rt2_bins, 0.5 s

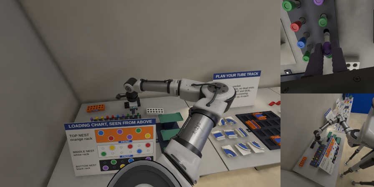R 667 96 919, 0 1 -100, 96 27 0, 15. Base. Camera 253 8 1465, 74 7 -67, 9 -100 0

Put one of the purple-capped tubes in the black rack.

0 195 122 138 128 128 128 229 128 128 128
